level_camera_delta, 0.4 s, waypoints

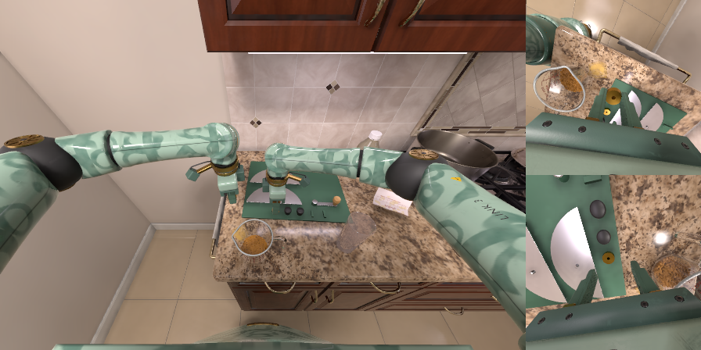R 44 513 371, 0 100 -1, 0 -1 -100, 60. L -95 434 342, 1 100 2, -19 -2 98, 24. Base. Head 0 45. Camera 594, 0 71 71, 100 0 0

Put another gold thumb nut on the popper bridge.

R483514507501500501500 L413443462498516500476 B500500500
